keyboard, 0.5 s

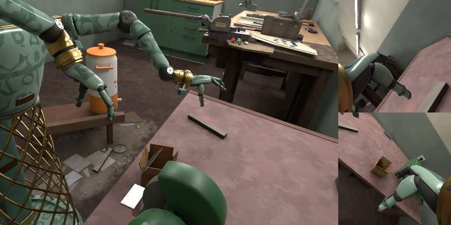R -154 318 524, 0 100 0, 92 0 -40, 81, tips 13 -10 103, 18 89 104, 3 90 105. L 201 391 806, 58 81 7, -76 57 -31, 81, tips 13 10 103, 18 -89 104, 3 -90 105. Camera 1250, 5 51 86, 100 -10 0

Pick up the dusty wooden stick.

L> a19 f50 w22 k21 q13 j16
